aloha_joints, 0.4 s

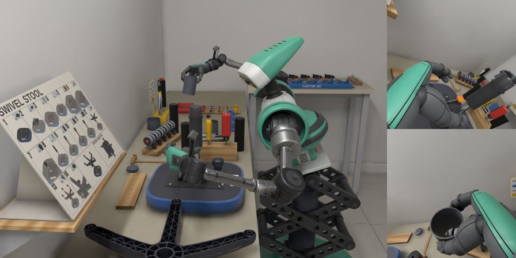R joints 94 105 -52 111 136 -45 28, 523 -346 341, 25 81 -53, 97 -20 15, 60, tips 15 6 125, 23 81 125, 6 81 125, -10 42 56, -22 41 51. L joints 15 66 34 83 144 -90 17, 460 414 262, -24 -96 -14, -97 24 0, 76, tips 15 -1 125, 23 -92 125, 7 -92 125, -10 -40 66, -21 -39 60. Torso joints 90. Base. Camera 291 1719 777, 10 -94 -32, -99 -10 -2
[0.254, 1.158, 0.586, 1.454, 2.520, -1.565, 0.293, 0.79, 0.015, -0.001, 0.125, 0.023, -0.092, 0.125, 0.007, -0.092, 0.125, -0.010, -0.040, 0.066, -0.021, -0.039, 0.060, 1.642, 1.836, -0.909, 1.930, 2.377, -0.791, 0.492, 0.62, 0.015, 0.006, 0.125, 0.023, 0.081, 0.125, 0.006, 0.081, 0.125, -0.010, 0.042, 0.056, -0.022, 0.041, 0.051, 0.090, 0.000, 0.000, 0.000]

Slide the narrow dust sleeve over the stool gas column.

[0.254, 1.158, 0.584, 1.454, 2.521, -1.564, 0.293, 0.79, 0.015, -0.001, 0.125, 0.023, -0.093, 0.125, 0.007, -0.092, 0.125, -0.010, -0.040, 0.065, -0.021, -0.039, 0.059, 1.660, 1.691, -0.691, 1.973, 2.329, -1.058, 0.681, 0.47, 0.016, 0.020, 0.124, 0.023, 0.074, 0.125, 0.006, 0.075, 0.124, -0.010, 0.042, 0.057, -0.021, 0.042, 0.051, 0.090, 0.000, 0.000, 0.000]
